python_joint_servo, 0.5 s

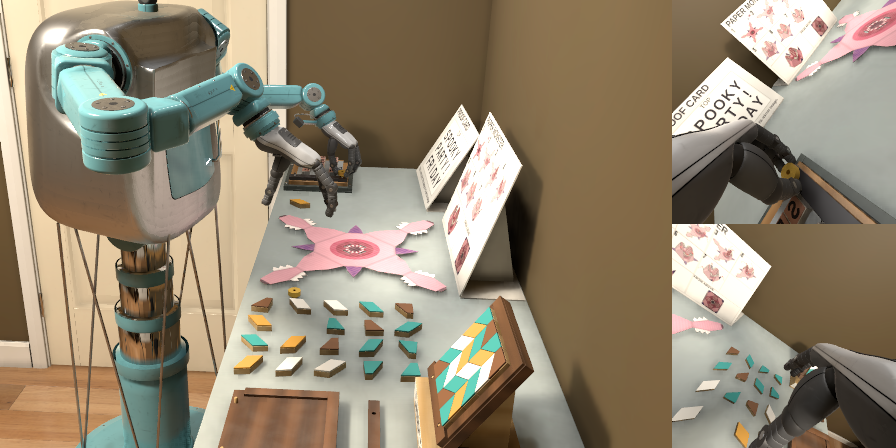R joints 88 54 -84 137 50 -88 82, 419 -182 257, 0 0 -100, 100 0 0, 96, tips 15 -12 123, 21 106 124, 4 106 125. L joints -28 44 42 86 78 -59 -46, 285 609 54, 0 0 -100, -100 10 0, 19, tips 15 -29 125, 25 -62 126, 6 -63 125. Torso joints 362. Base. Camera 814 -1369 733, -25 89 -38, 96 27 3
right.servo_j([1.531, 0.947, -1.469, 2.389, 0.880, -1.532, 1.432])
right.gripper.move(0.096)
right.move_thumb(0.015, -0.012, 0.123)
right.move_index(0.021, 0.106, 0.124)
right.move_middle(0.004, 0.106, 0.125)
left.servo_j([-0.481, 0.776, 0.739, 1.492, 1.370, -1.033, -0.800])
left.gripper.move(0.019)
left.move_thumb(0.015, -0.029, 0.125)
left.move_index(0.025, -0.062, 0.126)
left.move_middle(0.006, -0.063, 0.125)
torso.move(0.362)
base.move(0.000, 0.000, 0.000)

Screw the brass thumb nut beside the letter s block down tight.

right.servo_j([1.530, 0.946, -1.470, 2.388, 0.879, -1.532, 1.432])
left.servo_j([-0.407, 0.560, 0.774, 1.749, 0.744, -1.048, -0.020])
left.gripper.move(0.030)
left.move_thumb(0.015, -0.024, 0.124)
left.move_index(0.024, -0.071, 0.125)
left.move_middle(0.006, -0.068, 0.125)
